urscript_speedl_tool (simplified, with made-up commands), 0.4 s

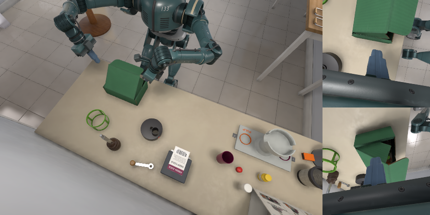R -335 630 559, 34 93 -16, 42 0 91, 0. L -63 631 444, -35 92 16, 43 1 90, 0. Base. Camera 1612, 1 91 41, 100 -1 0

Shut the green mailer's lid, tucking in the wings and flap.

right: speedl(in_tool([0.000, 0.000, 0.000, 0.00, 0.00, 0.00]), a=5)
right: rq_move(254)
left: speedl(in_tool([-0.005, 0.025, 0.026, 0.56, 0.34, 0.71]), a=5)
left: rq_move(185)
set_base([0.000, 0.000, 0.000])
